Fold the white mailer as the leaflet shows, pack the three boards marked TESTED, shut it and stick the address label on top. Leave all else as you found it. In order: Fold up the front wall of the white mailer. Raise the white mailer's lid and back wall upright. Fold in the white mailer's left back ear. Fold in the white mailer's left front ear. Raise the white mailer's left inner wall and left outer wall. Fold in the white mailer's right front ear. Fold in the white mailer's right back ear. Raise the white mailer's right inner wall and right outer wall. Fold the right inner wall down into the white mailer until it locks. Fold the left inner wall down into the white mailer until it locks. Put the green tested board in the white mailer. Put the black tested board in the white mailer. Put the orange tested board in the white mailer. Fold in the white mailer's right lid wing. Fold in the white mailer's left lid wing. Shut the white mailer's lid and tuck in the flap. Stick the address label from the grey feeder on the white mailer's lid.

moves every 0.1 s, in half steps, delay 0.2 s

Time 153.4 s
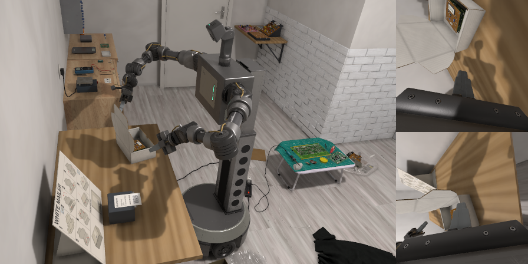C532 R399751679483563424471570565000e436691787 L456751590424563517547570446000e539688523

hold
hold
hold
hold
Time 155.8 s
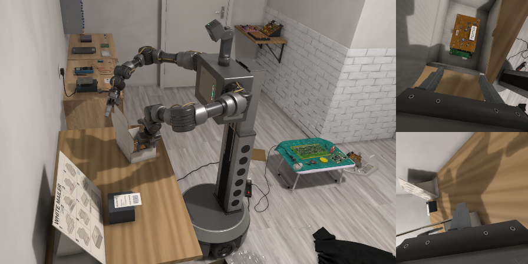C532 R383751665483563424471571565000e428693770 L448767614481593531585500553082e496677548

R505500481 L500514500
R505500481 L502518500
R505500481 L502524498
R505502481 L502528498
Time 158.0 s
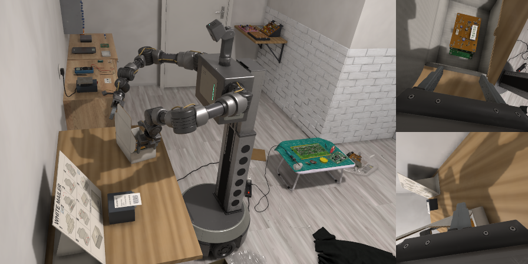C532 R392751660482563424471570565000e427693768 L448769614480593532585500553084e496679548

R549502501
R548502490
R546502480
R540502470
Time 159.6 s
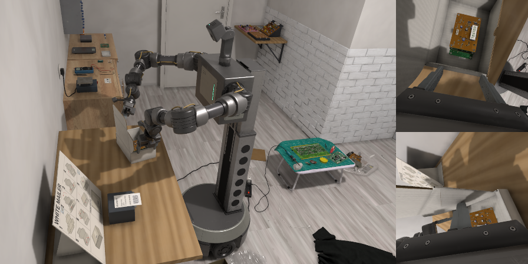C532 R410751641483563424471570565000e423695755 L448769615480592532585500553084e496679548

R504502513
R511504530
R510504557
R509504577
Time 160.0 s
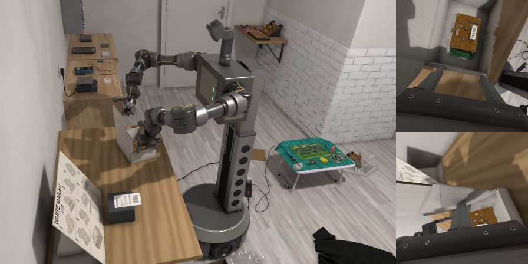C532 R411751643483563424471571565000e423695756 L448769615480592532585500553084e496679548

R511504589
R513504586503502496510 L503524494494500497494
R508508556507514485500 L511500482491506503500
R500512522513526472521e493472493 L518474465486514510483
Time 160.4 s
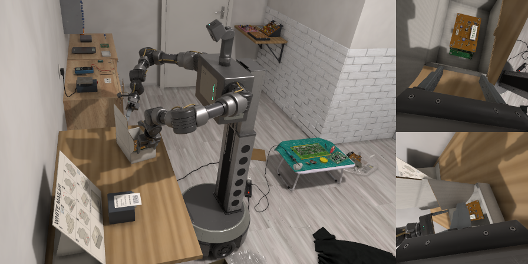C532 R414751658482563424471570565000e428695770 L448769615480592532585500553084e496679548

R496514501516532464500 L514462458480524523500
R498512500518532465518 L513466462474530530489
R501514506518534465500 L511478470472534534500
R499512508519534463511 L508480475472536534489
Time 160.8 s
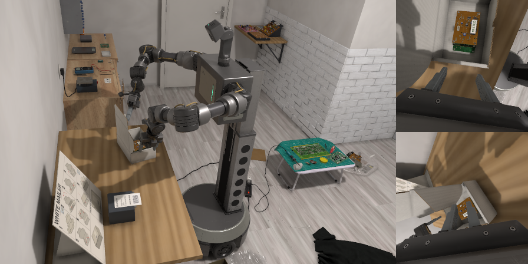C532 R414753663483572433497568574028e428691773 L450764608474593526590514542060e500674545

R497514508519534463500 L505482472472536534500e526486480
R497512504518534465510 L505484470472536534488e526492480
R502512502518534465500 L507484471474536532500e530500477
R502512502516534464511 L509482473474536532489e540514469
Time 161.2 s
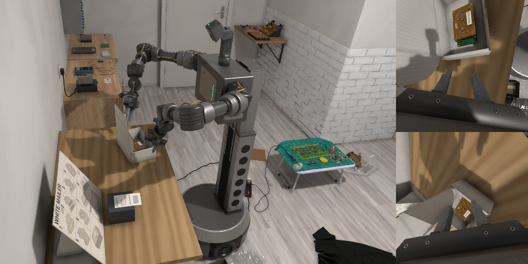C532 R414756665489584446531554578049e425686764 L452760603457589516590541513038e505671541

R501512506517532462500 L507482475474534534500e547526464
R501512506516532464510 L506482477474536534489e558530459
R501510504518534465500 L506482477474536534500e569540455
R504510503518534465511 L508480475474536534489e586554450
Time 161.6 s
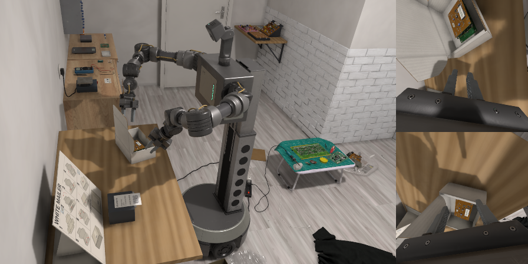C532 R414758666500591458560534572070e423683756 L453756597441580513578561482015e512673535

R504508503519534463500 L510480475474536534500
R504508503516530466500 L508482477474534532500
R502506502510520479500 L504488487482522521500
R500502502503508492500 L501494496492510509500
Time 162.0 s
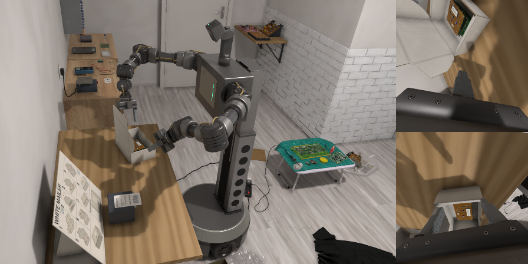C532 R414760667515594468581507558084e421683748 L455752592427567516554570453000e529682526

hold
hold
hold
hold
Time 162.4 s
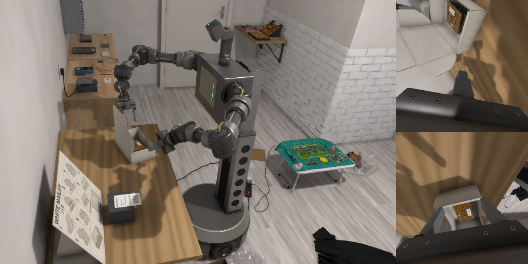C532 R414760667519593469585500553084e421683745 L455751591424563517546570446000e537687523

hold
R504500501 L502502500
R504500501
hold
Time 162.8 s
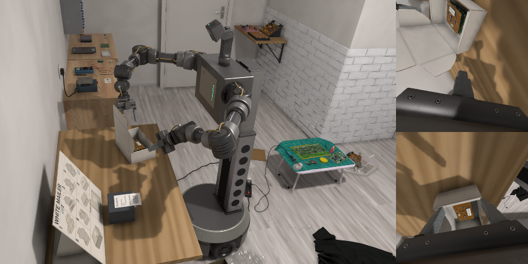C532 R414760667519593469585500553084e421683745 L455751591424563517546570446000e537687523

L500500498
hold
hold
R502520486500498500500 L477500490
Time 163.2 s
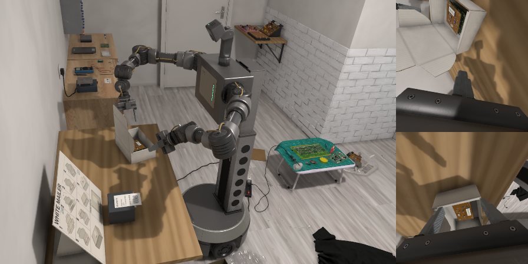C532 R415760667519593469585500553084e421683745 L455751591424563517546570446000e537687523

R505536474500496500500 L455500478500498500500
R504540478 L440500469
R499530492500498500500 L440500469500498500500
R500522500 L442498473
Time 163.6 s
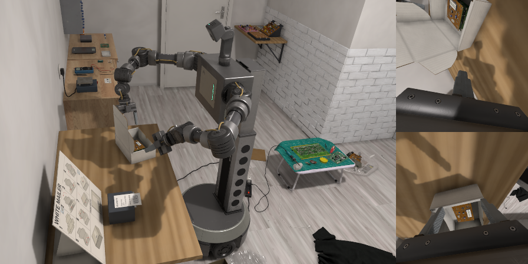C532 R416765663519593470584500555084e421686742 L450751588424563517547570446000e536687523

R502518502500500500500 L445498480500498500500e469490513
R500516500 L446498493
R500518500 L448500505
R500526500 L452502520
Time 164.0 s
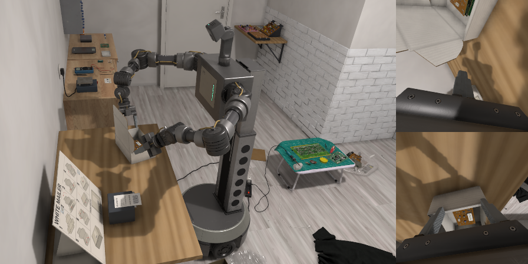C532 R416768663520593470584500555084e421689740 L438751583424563516547570447000e531686525

R500530502 L462504530
R500532502 L485502538
L507502540
L526502537
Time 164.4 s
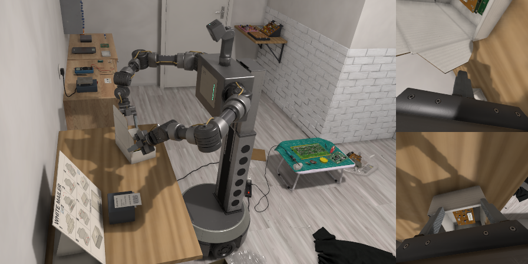C532 R416769663520593469584500555084e421689740 L430751588424563516547570447000e522686529

L534502535
L534502537500500500500e491494505
L527502541
L518502546
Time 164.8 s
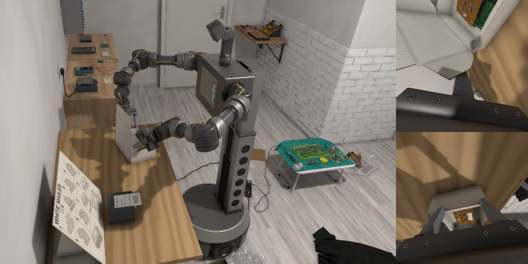C532 R416769663521593469584500555084e421689741 L436751595424563516547570447000e519686530

L510502548
L499502549
L489502551
L479502549
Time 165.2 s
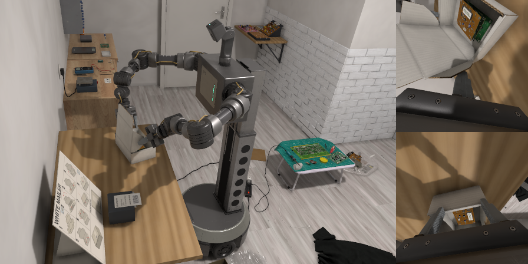C532 R416769663521593469583500555084e421689741 L440751604424563515547571447000e514685533

L470500545
L461500538
L454502530e461488538
L452502520
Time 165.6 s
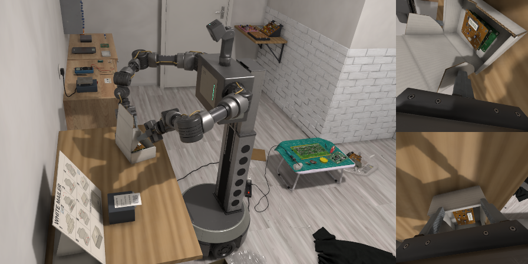C532 R416769663521593469583500555084e421689740 L437751614424563515547570447000e503684541

L451502512
L455502504
L458504499
L472504497
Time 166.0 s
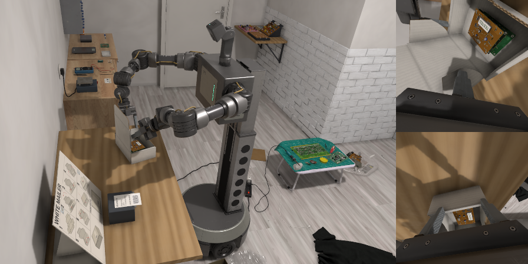C532 R416769663521593469583500555084e421689740 L429751618424563516547570447000e497683547

hold
hold
L498504498
L523504498
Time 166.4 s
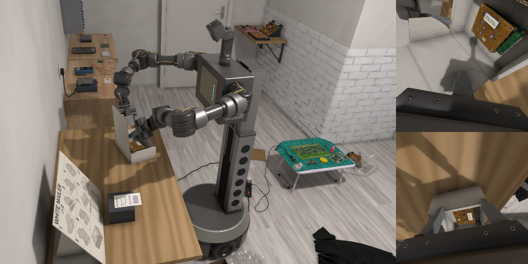C532 R416769663521593469583500555084e421689740 L425751618424563516547570447000e495683548

L552504493
L578504481
L586502471501496496521e536486468
L571494466506486487500e509440494
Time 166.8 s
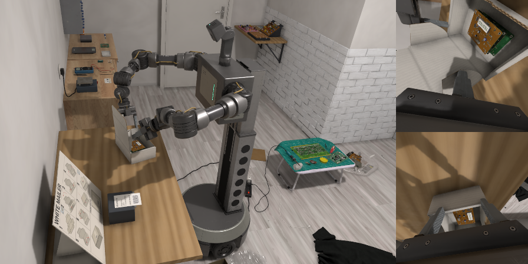C532 R416769663521593468583500555084e421689740 L432751617424563516547571447000e497683546

L543484465510474477540
L514480466511464472532
L496476467511458470540
L488476465512458468500
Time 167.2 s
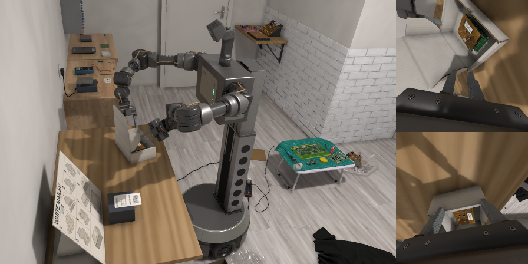C532 R416769663521593469583500555084e421690741 L446748611428569511559568456033e500674544

L486474465512458468532
L486474467512458468500
L485476471512458468522
L480476474514460468500
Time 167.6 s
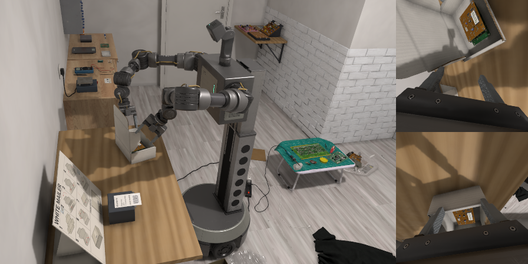C532 R416769663521593469583500555084e421690740 L445743604443582499581556482086e497656553

L476478473514460468509
L468482474514460468500e489478527
L459484477511462470500
L449484479511462470500
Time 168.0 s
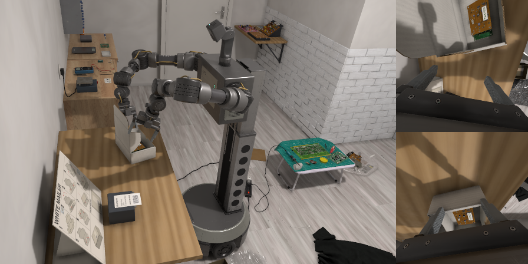C532 R416769663521593469583500555084e421690740 L442738599464593494592536512110e497649557

L442488482513460470500
L435488488513460470500
L431490502511462470500
L427494536508474479500
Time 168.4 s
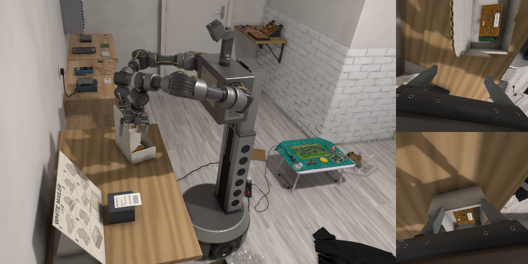C532 R416769663521593469583500555084e421690740 L432734595487599496591514540110e491647565

L425500566504486489500
L426504582503494496500
L433506580500498500500
L454506553
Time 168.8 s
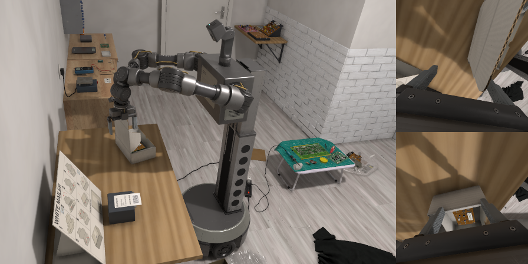C532 R416769663521593469583500555084e421689741 L419733604501600500584499554110e479652586

hold
L492504497
hold
hold
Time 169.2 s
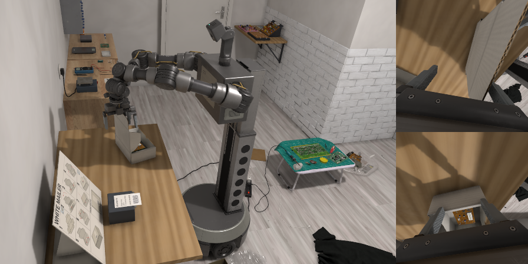C532 R416769663521593468583500555084e421690740 L412733613500600500584500555110e473657604

L494504499
hold
L491506496
L488506498
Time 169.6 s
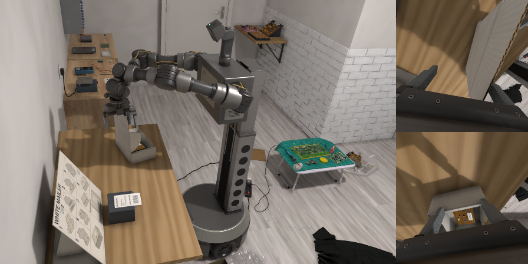C532 R416769663521593468583500555084e421690740 L412733613500600500584500555110e473657604

hold
hold
L494504497
hold
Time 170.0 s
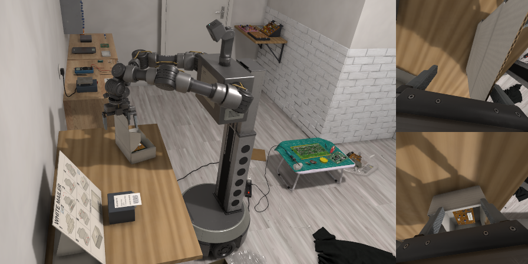C532 R416769663521593468583500555084e421690740 L411733613500600500584500555110e473658605

hold
L496516497
L497534495500498500500
L500538498
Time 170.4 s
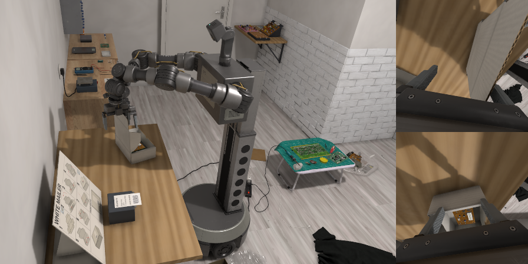C532 R416769663521593469583500555084e421690740 L411734613500600500584500555110e473658605

L509526506
L516516513
L518512513
L518516515
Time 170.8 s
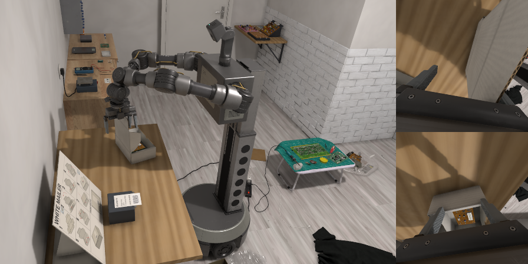C532 R416769663521593468583500555084e421690741 L413739614500600500583500556110e473660601

L520522516e506494477
L522528516e506494477
L524532516e506496479
L522540516e503504480
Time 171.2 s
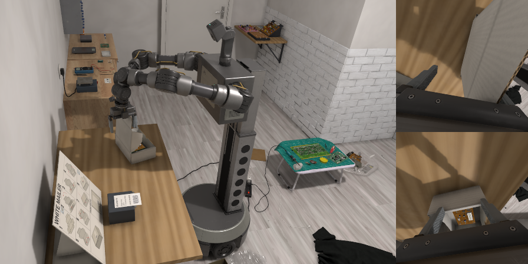C532 R416769663521593469583500555084e421689740 L418740617500600500583500556110e474658596

L516552513
L511560508
L505564505
L501556504
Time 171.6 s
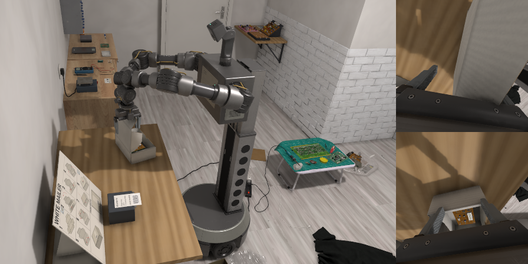C532 R416769663520593469583500555084e421690740 L424745621500600500583500556110e475657593

L500552502
L498540500
hold
L499500504
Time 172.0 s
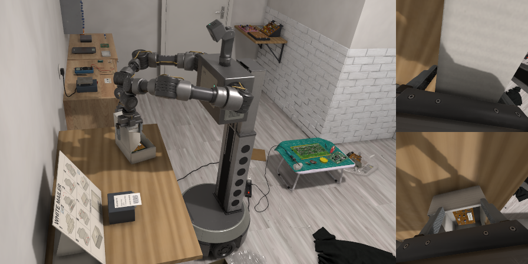C532 R416769663521593469583500555084e421690740 L425755622500600500583500556110e474663591

L504476513
L506450521
L509436528
L511440530500500498500
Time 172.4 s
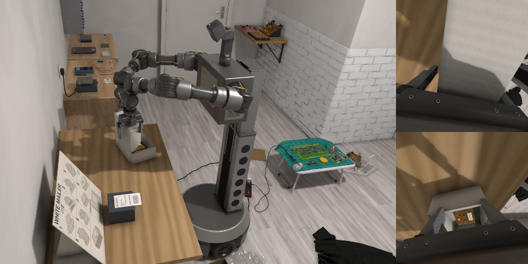C532 R416769663521593469583500555084e421689740 L426751624499600500583501556110e474663591

L512450533e511452518
L518466538503500496500e508456526
L521484544503500494500e506470525
L526500547503500492500
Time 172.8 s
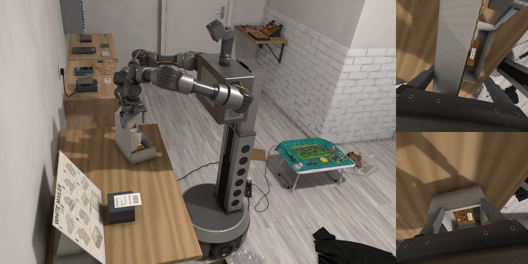C532 R416769663521593469583500555084e421689740 L429739630500600500583500556110e476654593

L530510546506500491496
L535518543510500488500
L537524541513500482488
L535530533513502482500
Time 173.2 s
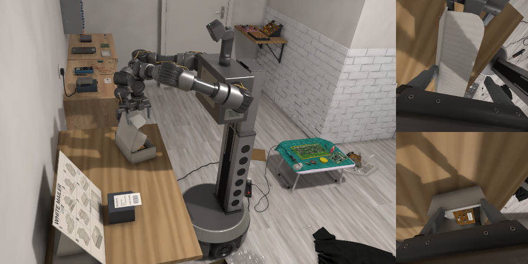C532 R416769663521593469583500555084e421689740 L436738640505600503583495556106e476650597

L530534528511502484500
L519530518508500487500
hold
hold
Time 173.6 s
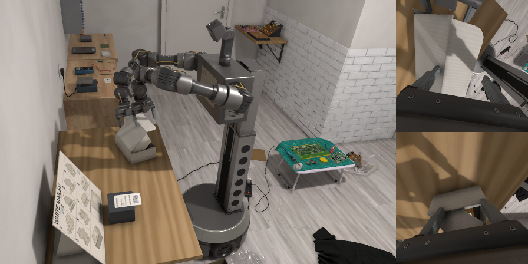C532 R416769663521593469583500555084e421689740 L444744646516598510582481555098e475656596

L496504499
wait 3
L485506491500500500475
L476508486500500500470
L478508486
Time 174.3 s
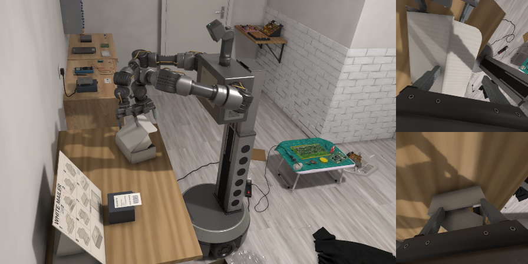C532 R416769663521593469583500555084e421690740 L444745647517598511581480555098e474658596

L485506491
hold
L496504499500500500500
L494510497492500511500
